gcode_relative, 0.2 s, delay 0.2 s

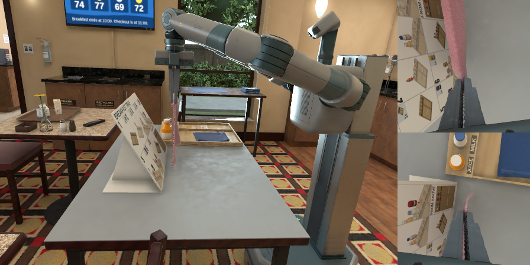R 718 4 287, 0 0 -100, -100 0 0, 4. L 719 229 286, 0 0 -100, -100 0 0, 4. Base. Camera 705 1131 448, -9 -95 -30, -100 8 5

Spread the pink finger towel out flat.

T1 G91 G1 X-31.0 Y-0.7 Z-17.4 A0.0 B0.0 C0.0 S0.0
T2 G91 G1 X-31.1 Y0.2 Z-17.3 A0.0 B0.0 C0.0 S0.0
